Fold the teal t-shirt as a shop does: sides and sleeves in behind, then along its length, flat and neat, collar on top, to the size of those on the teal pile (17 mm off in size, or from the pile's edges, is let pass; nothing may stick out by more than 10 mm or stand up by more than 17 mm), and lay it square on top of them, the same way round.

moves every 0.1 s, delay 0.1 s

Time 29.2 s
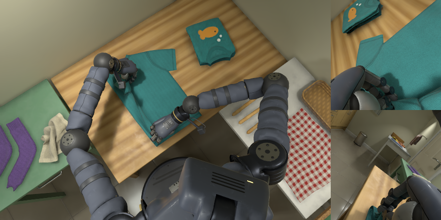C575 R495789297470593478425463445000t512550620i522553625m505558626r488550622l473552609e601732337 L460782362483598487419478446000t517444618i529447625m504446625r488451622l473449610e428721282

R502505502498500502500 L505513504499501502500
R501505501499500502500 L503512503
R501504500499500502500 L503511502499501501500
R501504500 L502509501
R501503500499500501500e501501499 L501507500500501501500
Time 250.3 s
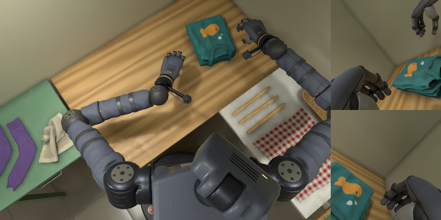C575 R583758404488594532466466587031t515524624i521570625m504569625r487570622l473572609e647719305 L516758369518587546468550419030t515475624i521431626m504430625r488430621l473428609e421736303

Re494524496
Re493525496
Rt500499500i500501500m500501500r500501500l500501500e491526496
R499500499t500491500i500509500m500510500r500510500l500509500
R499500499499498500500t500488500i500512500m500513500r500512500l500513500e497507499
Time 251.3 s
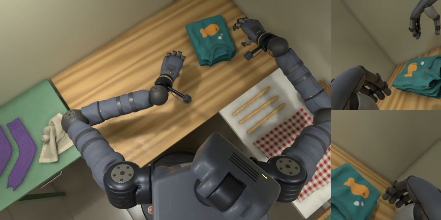C575 R579759402486595527450470581055t515512624i521582626m504582625r487582622l473585609e643729305 L516758369518587546468550419030t515475624i521431626m504430625r488430621l473428609e421736303

R488501495497483497500
R488501496497482496500
R488502496497482496500
R489503496497482496500
R490503496497482496500
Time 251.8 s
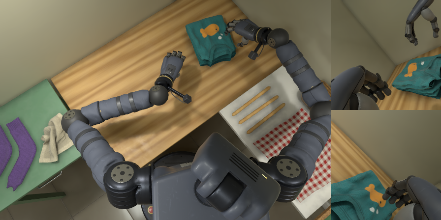C575 R574760400486597517427478565055t515512624i521582626m504582625r487582622l473585609e640727309 L516758369518587546468550419030t515475624i521431626m504430625r488430621l473428609e421736303

R491503497497482496500
R491504497497482496500
R492504498497482496500
R493506498497482496500
R493506498497482496500
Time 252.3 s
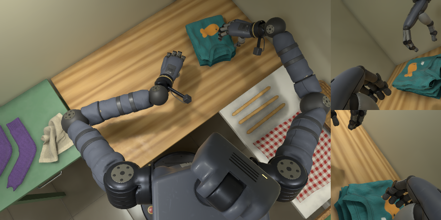C575 R569762398489599508408487538055t515512624i521582626m504582625r487582622l473585609e631727317 L516758369518587546468550419030t515475624i521431626m504430625r488430621l473428609e421736303

R494507498497482496500
R494507499497482496500
R495509499497482496500
R496509499497482496500
R497510499497482495500
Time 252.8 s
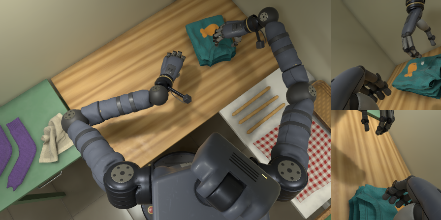C575 R566766397494600499400494505055t515512624i521582626m504582625r487582622l473585609e619724325 L516758369518587546468550419030t515475624i521431626m504430625r488430621l473428609e421736303

R497510500497482496500
R498510500497483496500
R499513500498488497500
R500518500499494498500
R500518500
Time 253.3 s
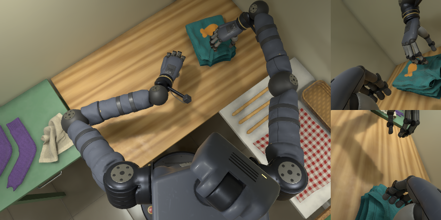C575 R565772397501600494403500478055t515512624i521582626m504582625r487582622l473585609e602719332 L515758369518587546468550419030t515475624i521431626m504430625r488430621l473428609e421736303

R500514500
R501511500
R500512499
R499513499
R500513500
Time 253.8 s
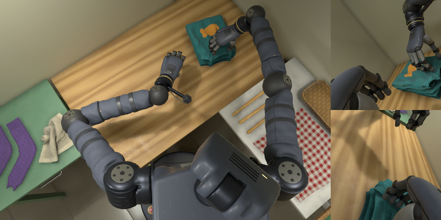C575 R565781396502600493403500477055t515512624i521582626m504582625r487582622l473585609e597721333 L516758369518587546468550419030t515475624i521431626m504430625r488430621l473428609e421736303

R501511501
R500509500
R500507500
R501507500t500499500
R500506500
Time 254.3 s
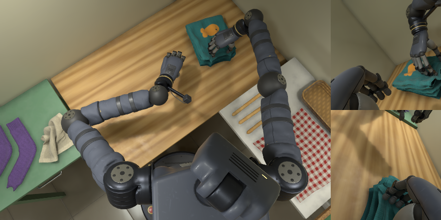C575 R566785397502600494403500477055t515512624i521582626m504582625r487582622l473585609e593721333 L515758369518587546468550419030t515475624i521431626m504430625r488430621l473428609e421736303

hold
R500503500
hold
hold
Rm500500501
